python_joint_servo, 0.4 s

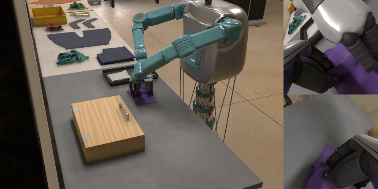R joints 82 20 -111 90 89 -29 -19, 413 25 880, 0 1 -100, 7 100 1, 1, tips 15 41 123, 21 57 124, 5 58 124. L joints 92 15 -129 70 -31 28 109, 496 28 880, 0 -1 -100, -7 100 -1, 1, tips 17 -41 123, 22 -57 125, 4 -57 124. Torso joints 371. Base. Camera 1010 1498 1736, -31 -82 -48, -94 35 0
right.servo_j([1.430, 0.345, -1.940, 1.578, 1.556, -0.502, -0.335])
right.gripper.move(0.001)
right.move_thumb(0.015, 0.041, 0.123)
right.move_index(0.021, 0.057, 0.124)
right.move_middle(0.005, 0.058, 0.124)
left.servo_j([1.606, 0.256, -2.246, 1.229, -0.539, 0.485, 1.900])
left.gripper.move(0.001)
left.move_thumb(0.017, -0.041, 0.123)
left.move_index(0.022, -0.057, 0.125)
left.move_middle(0.004, -0.057, 0.124)
torso.move(0.371)
base.move(0.000, 0.000, 0.000)

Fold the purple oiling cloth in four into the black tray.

right.servo_j([1.475, 0.365, -1.919, 1.633, 1.557, -0.537, -0.297])
right.gripper.move(0.000)
right.move_thumb(0.017, 0.053, 0.118)
right.move_index(0.020, 0.048, 0.121)
right.move_middle(0.004, 0.054, 0.123)
left.servo_j([1.673, 0.270, -2.258, 1.286, -0.533, 0.492, 1.937])
left.gripper.move(0.000)
left.move_thumb(0.017, -0.055, 0.117)
left.move_index(0.021, -0.046, 0.121)
left.move_middle(0.004, -0.055, 0.123)
